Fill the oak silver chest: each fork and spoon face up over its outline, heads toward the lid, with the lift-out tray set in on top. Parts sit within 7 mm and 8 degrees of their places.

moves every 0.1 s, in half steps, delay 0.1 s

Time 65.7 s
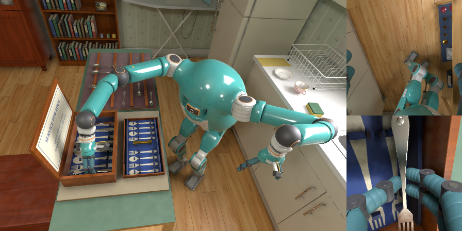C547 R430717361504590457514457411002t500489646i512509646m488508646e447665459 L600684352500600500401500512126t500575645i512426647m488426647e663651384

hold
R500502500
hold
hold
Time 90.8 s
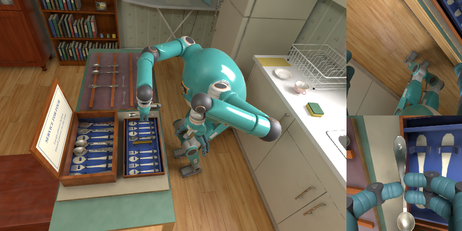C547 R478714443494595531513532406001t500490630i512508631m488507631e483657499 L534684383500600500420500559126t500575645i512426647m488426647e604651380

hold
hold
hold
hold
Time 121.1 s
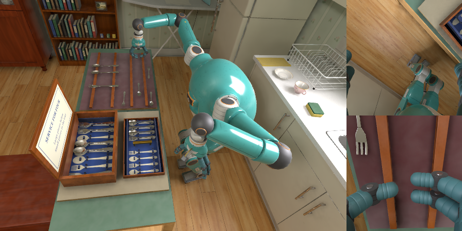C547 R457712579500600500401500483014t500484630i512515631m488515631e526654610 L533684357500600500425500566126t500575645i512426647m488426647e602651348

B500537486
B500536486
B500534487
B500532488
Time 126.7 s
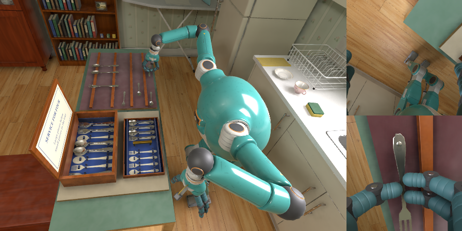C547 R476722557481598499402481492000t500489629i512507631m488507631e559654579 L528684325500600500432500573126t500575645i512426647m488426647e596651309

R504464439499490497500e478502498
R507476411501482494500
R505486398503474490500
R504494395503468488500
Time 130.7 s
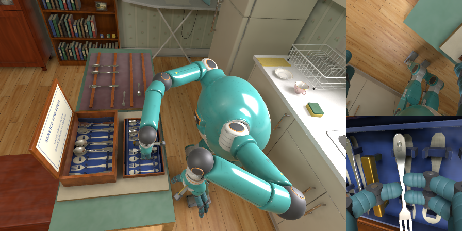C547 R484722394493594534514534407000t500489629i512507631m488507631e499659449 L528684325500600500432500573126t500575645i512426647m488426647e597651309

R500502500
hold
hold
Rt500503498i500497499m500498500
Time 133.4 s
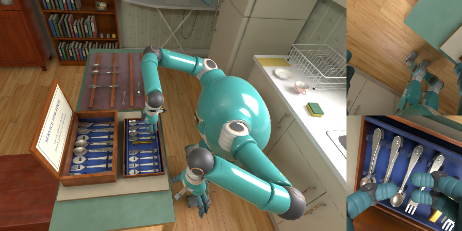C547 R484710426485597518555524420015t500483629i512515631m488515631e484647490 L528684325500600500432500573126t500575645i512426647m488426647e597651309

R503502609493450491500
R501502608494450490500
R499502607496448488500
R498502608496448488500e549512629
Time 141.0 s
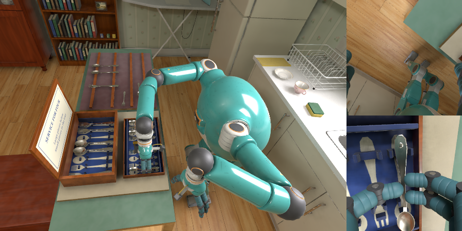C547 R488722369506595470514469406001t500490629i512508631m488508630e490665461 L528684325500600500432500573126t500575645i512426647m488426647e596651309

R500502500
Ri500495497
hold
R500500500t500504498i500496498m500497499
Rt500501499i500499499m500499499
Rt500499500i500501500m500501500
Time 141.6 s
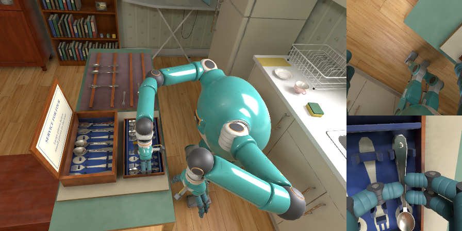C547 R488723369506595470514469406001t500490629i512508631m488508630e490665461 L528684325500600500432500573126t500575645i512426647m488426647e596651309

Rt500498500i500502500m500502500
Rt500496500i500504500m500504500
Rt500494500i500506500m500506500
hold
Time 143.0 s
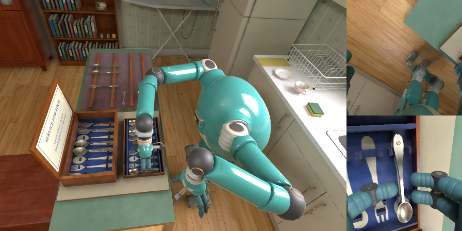C547 R488718369506595470513469406014t500484629i512515631m488515630e490661462 L528684325500600500432500573126t500575645i512426647m488426647e596651309

R474466571504482500500
R466484592504472500500
R463496601506464501500e473500577
R463500601508460502500
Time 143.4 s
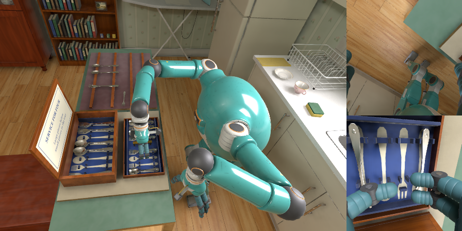C547 R483710384509596473525472407014t500484629i512515631m488515630e485658474 L528684325500600500432500573126t500575645i512426647m488426647e596651309

R464502600509460505500
R463502601509458505500
R463502601507458504500e491504569
R463502601507460504500e496500570
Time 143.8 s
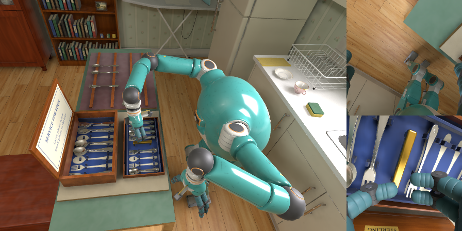C547 R474710407513598482553478418014t500484629i512515631m488515630e481659491 L528684325500600500432500573126t500575645i512426647m488426647e596652309

R463502601508458507500e499498567
R464504600508458507500e502502567
R462502599505458508500e505502566
R463502601505458508500e508502568
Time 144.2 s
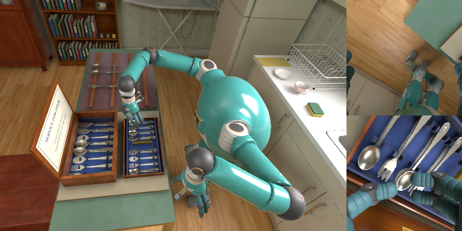C547 R466711429513599491577484438014t500484629i512515631m488515630e481659506 L528684325500600500432500573126t500575645i512426647m488426647e596652309

R465502602505460508500e513496568
R463502601503460507500
R463502601502458508500
R464502600502458508500
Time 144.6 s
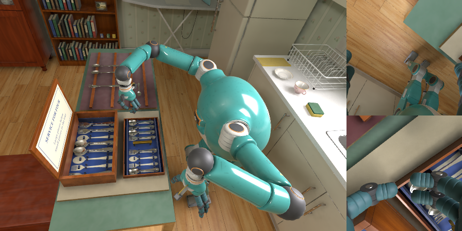C547 R458711452509600497593490464014t500484629i512515631m488515630e483660522 L528684325500600500432500573126t500575645i512426647m488426647e596651309

R466502601502458508500e527498565
R463502601501460510500e529498564
R463502601499464509500e534500564
R465502598500472507500e531498553
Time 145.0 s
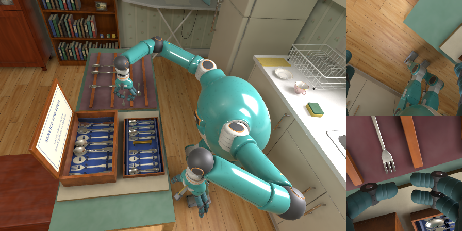C547 R450712475503600500600497495014t500484629i512515631m488515630e489660537 L528684325500600500432500573126t500575645i512426647m488426647e597651309

R470500582501484503500
R477502561500492500500
R488500532
hold
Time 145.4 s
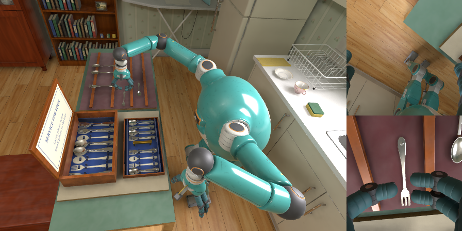C547 R443712493501600499600499509014t500484629i512515631m488515630e495660546 L528684325500600500432500573126t500575645i512426647m488426647e597651309

hold
R501500498
R501504498t500503500i500498500m500497500
R502522489502500497500t500503499i500498499m500499499
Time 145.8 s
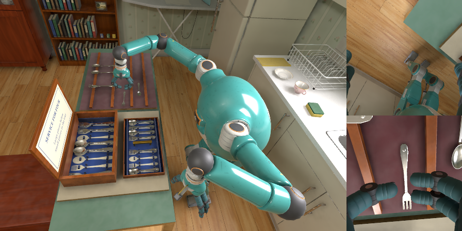C547 R443712494500600500600500509014t500484629i512515631m488515630e495660547 L528684325500600500432500573126t500575645i512426647m488426647e597651309

R501542479501500494500t500502500i500498500m500498500
R501556479501500491500t500501500
R502562485501500491500
R500548493t500501499i500499499
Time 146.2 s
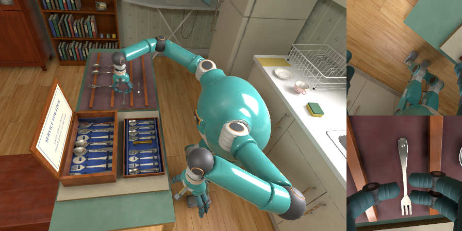C547 R443718491504600500599496510010t500486629i512513630m488513630e493664544 L528684325500600500432500573126t500575645i512426647m488426647e597651309

R499528497t500500501i500499500
R501512498t500500501i500500501
Ri500500501
hold
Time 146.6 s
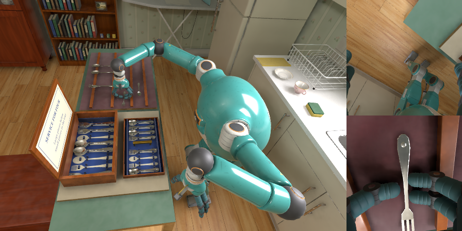C547 R443727490507600501599493510009t500487629i512512630m488513630e492667543 L528684325500600500432500573126t500575645i512426647m488426647e597651309

hold
Rt500505500i500495500m500495500
R500502500
R500504500i500495500
Rt500504500i500499500m500495500
Rt500500499i500499499m500499500
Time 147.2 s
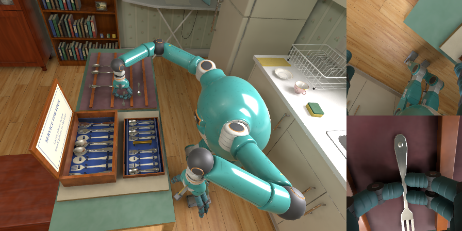C547 R443727490507600501599493510001t500491630i512509631m488509631e492667543 L528684325500600500432500573126t500575645i512426647m488426647e597651309

Rt500502498i500497498m500498499
Rm500498498
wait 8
R500484500
R502464497500502500500
R509444477500508500500e496474488
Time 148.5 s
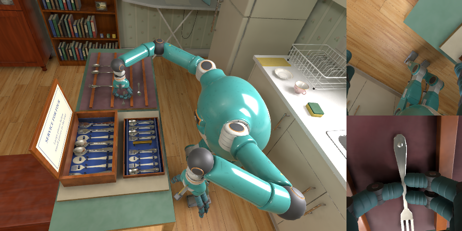C547 R443726490507600501599493510001t500490629i512508630m488508630e492667543 L528684325500600500432500573126t500575645i512426647m488426647e597651309

R519436453500514500500t500504498i500497499m500497499e492468479
R528452426500524500500i500496499e486474468
R537474408499536502500t500505497i500496498
R541490401499542502500i500495498m500496498
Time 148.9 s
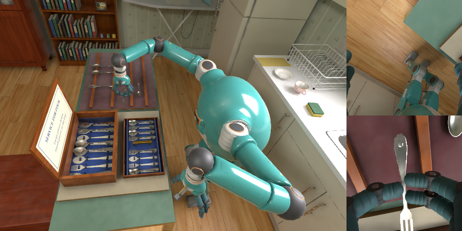C547 R446715482506600500600494501001t500490629i512508631m488508630e490661539 L528684325500600500432500573126t500575645i512426647m488426647e596651309

R541496401500544500500t500506497
R539496400500546500500
R540498398501546503500e479490434
R540498398501546503500e482484429
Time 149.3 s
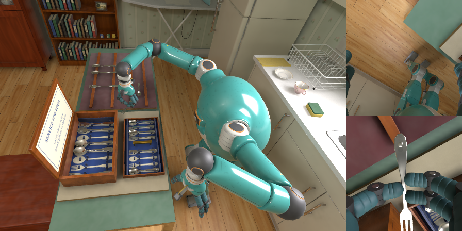C547 R456713458505600498594495466000t500491630i512508631m488508630e485661527 L528684325500600500432500573126t500575645i512426647m488426647e596651309

R541498401501546503500
R541496401500546500500
R539496400500544500500
R539498400501544503500e498488410
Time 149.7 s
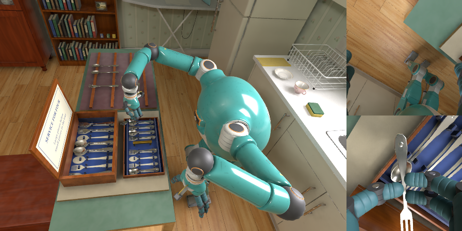C547 R465712435502600498577497436000t500491630i512508631m488508630e481658510 L528684325500600500432500573126t500575645i512426647m488426647e596652309

R539500400501546503500e504484407
R540498398501546503500
R541502401502544501500
R541502401502544501500
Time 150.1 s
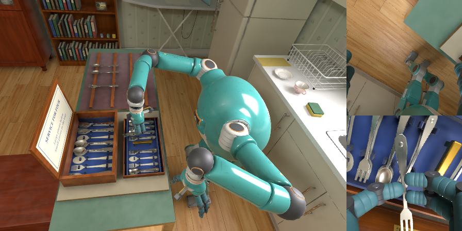C547 R474712413500600498551499414000t500491630i512508631m488508630e482655488 L528684325500600500432500573126t500575645i512426647m488426647e596651309

R540502398502544501500
R540504398499540502500e543496397
R540506403499532502500e547500405
R531504421500518500500e546504418
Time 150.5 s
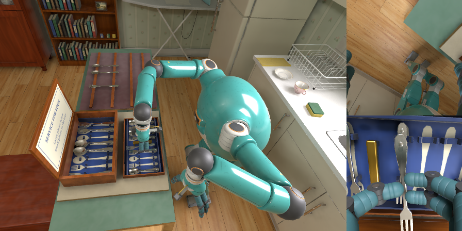C547 R483713390499600500521500402000t500491630i512508631m488508630e489655465 L528684325500600500432500573126t500575645i512426647m488426647e596651309

R523502442500506500500
R512502468499502502500
hold
hold
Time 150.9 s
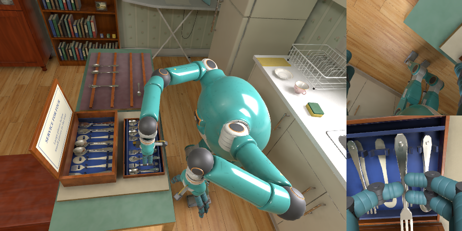C547 R488714377498600501512501401000t500491630i512508631m488508630e498656451 L528684325500600500432500573126t500575645i512426647m488426647e596651309

hold
R496518500499498502500
R491536499499496502500
R494540499
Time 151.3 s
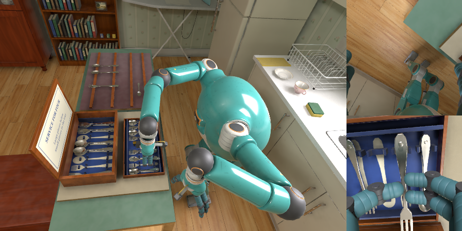C547 R488715377498600500513500401000t500491630i512508631m488508630e497657452 L528684325500600500432500573126t500575645i512426647m488426647e596651309

R497536498
R500528500
R500518500
R500510500
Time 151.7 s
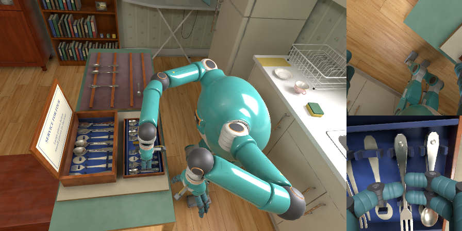C547 R487723377497600500514500401000t500491630i512508631m488508630e497662452 L528684325500600500432500573126t500575645i512426647m488426647e596651309

hold
hold
R500486500
R500474500
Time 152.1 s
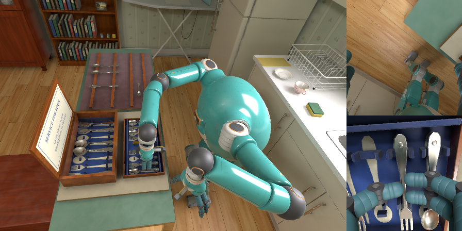C547 R487724377497600500514500401000t500491630i512508631m488508630e496662452 L528684325500600500432500573126t500575645i512426647m488426647e596651309

R500478500
hold
hold
hold
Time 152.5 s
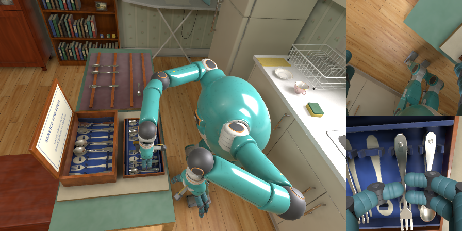C547 R487720377497600500514500401000t500491630i512508631m488508630e497660452 L528684325500600500432500573126t500575645i512426647m488426647e596651309

R501508503501500503500
R501516503500500504500
R502518501
R500514500
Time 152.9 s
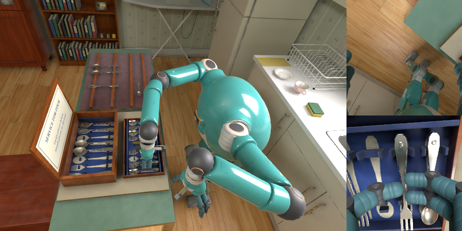C547 R487722377495600500514500401000t500491630i512508631m488508630e496661452 L528684325500600500432500573126t500575645i512426647m488426647e596651309

R500510500t500506496i500494497
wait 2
Rt500504497i500496498m500497499
Rt500502499i500498499m500499499
Rt500499500i500501500m500501500
Rt500498500i500502500m500502500
Rt500496500i500504500m500504500
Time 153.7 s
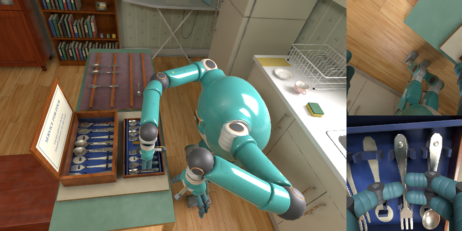C547 R487724377495600500514500401001t500491630i512508631m488508630e496662452 L528684325500600500432500573126t500575645i512426647m488426647e596651309

Rt500495500i500505500m500505500
Rt500495500i500506500m500505500
Ri500504500
hold
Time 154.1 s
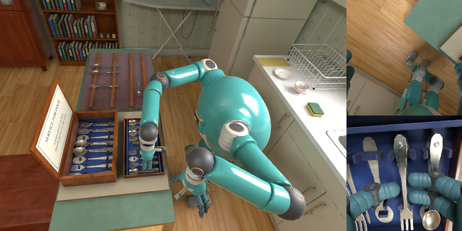C547 R487724377495600500514500401011t500486630i512513631m488513630e496662452 L528684325500600500432500573126t500575645i512426647m488426647e596651309

hold
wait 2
R500494500
R500474500e503480502
R499448502500498500500e505466503
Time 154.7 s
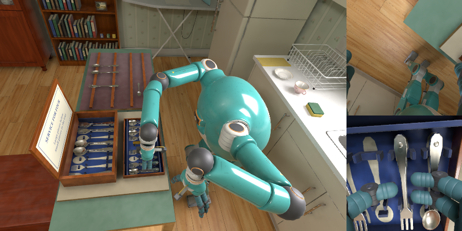C547 R487724377495600500514500401014t500484630i512515631m488515631e496662452 L528684325500600500432500573126t500575645i512426647m488426647e596651309

R496424514500492500500e500456516
R495412532500484500500e490450532
R491418558501476498500
R486436578501474498500
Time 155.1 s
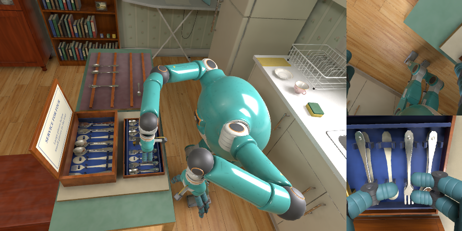C547 R486708381495600499520500402014t500484630i512515631m488515631e496653456 L528684325500600500432500573126t500575645i512426647m488426647e596651309

R485456575500482500500
R490474559501490498500
R495488532
hold
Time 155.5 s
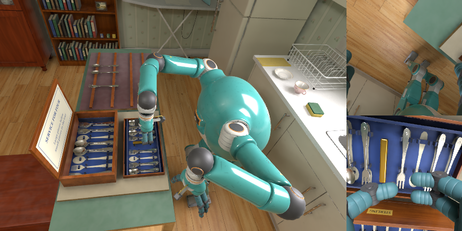C547 R484698396496600498534500406014t500484630i512515631m488515631e489647471 L528684326500600500432500573126t500575645i512426647m488426647e596651309

R501500498500500500500
hold
R500500500
hold
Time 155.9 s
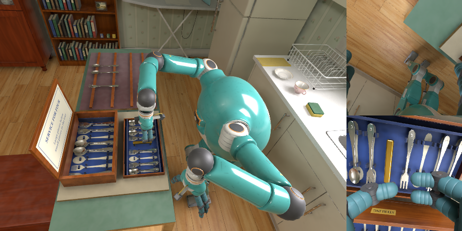C547 R484697397496600499534500406014t500484630i512515631m488515631e489647472 L528684325500600500432500573126t500575645i512426647m488426647e596651309

Rt500493506i500506506m500507506
Rt500476516i500524516m500525516
Rt500459517i500540516m500540517
Rt500454510i500546509m500546510
Rt500464501i500533502m500533502
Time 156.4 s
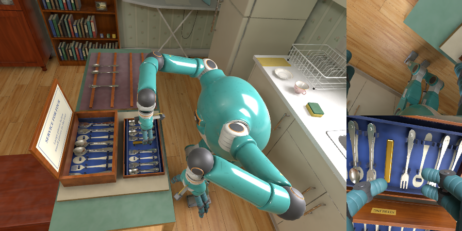C547 R483697397496600499534500406058t500462645i512537646m488537646e489647472 L528684325500600500432500573126t500575645i512426647m488426647e596651309

Rt500479497m500518498
Ri500510498m500510498
hold
Ri500504499m500504499
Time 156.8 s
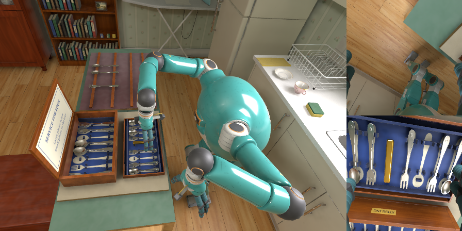C547 R483697397496600499534500406126t500426646i512570648m488570647e489647472 L528684325500600500432500573126t500575645i512426647m488426647e596651309

Rt500501500i500500499m500499500
R499502509t500513500i500490500m500490500
R496502523500498500500i500488500m500488500
R492504542500494500500t500511500i500489500m500489500e487496541
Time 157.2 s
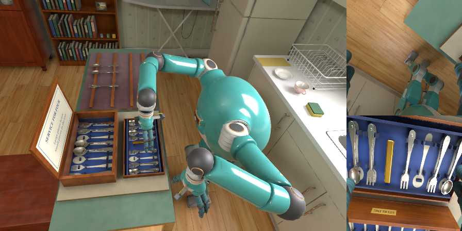C547 R483697398496600499534500406124t500429646i512570647m488570647e488647473 L528684325500600500432500573126t500575645i512426647m488426647e596651309

R489506557500490500500t500507499i500489499m500490499e484496558
R489506566500486500500t500505500i500489500m500489500
R487508572501480498500t500505500i500489500m500489500
R489506573501476498500t500506500i500488500m500488500
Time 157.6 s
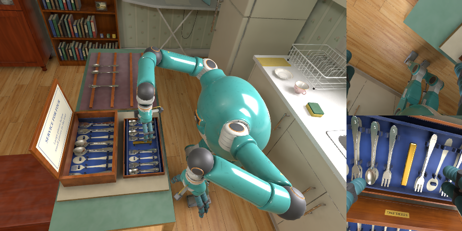C547 R481699409496600498541500409096t500442646i512555647m488555647e485647485 L528684325500600500432500573126t500575645i512426647m488426647e597651309

R489506573501474498500t500507500i500488500m500489500
R487506572501474498500t500508500i500488500m500489500e496506570
R487508572501474498500t500508500i500488500m500488500e500504570
R487508572502474501500t500509500i500488500m500488500
